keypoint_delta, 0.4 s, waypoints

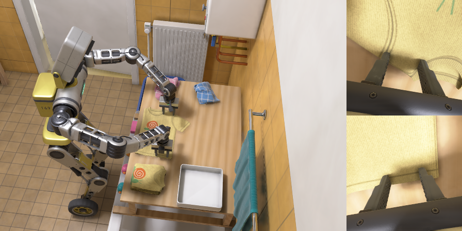R 4 1647 1039, 0 100 0, 99 0 -10, 50. L 38 1646 1336, 0 100 1, -99 0 11, 50. Base. Camera 2484, 3 78 62, 100 -4 0

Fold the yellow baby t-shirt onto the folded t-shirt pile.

R500503500500500500500500500 L500503500500499501500499501 B500500500
